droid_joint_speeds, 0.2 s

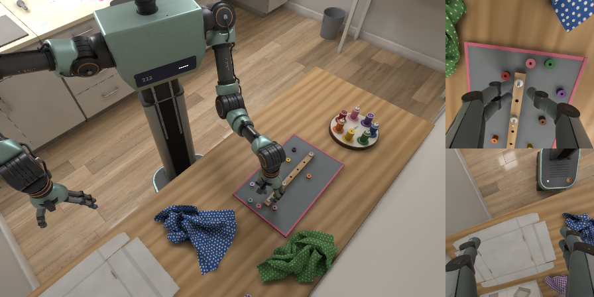R joints -19 110 112 -78 65 112, 415 -456 271, 0 0 -100, 0 100 0, 126, tips 0 -75 146, 12 74 147, -12 74 147. L joints 26 -8 78 -9 -100 25, 566 186 77, 7 3 -100, -91 -41 -8, 22, tips 0 20 146, 12 -19 146, -12 -19 146. Torso joints 808. Base. Camera 964 -183 1056, -55 25 -80, 45 89 -3

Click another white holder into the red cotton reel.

[-0.01, 0.01, 0.00, 0.01, -0.01, 0.00, 0.00, 0.000, 0.000, 0.000, 0.000, 0.000, 0.000, 0.000, 0.000, 0.000, -0.02, 0.02, -0.18, 0.03, 0.19, 0.02, 0.83, 0.000, 0.000, 0.000, 0.000, 0.000, 0.000, 0.000, 0.000, 0.000, 0.000, 0.000, 0.000, 0.00]
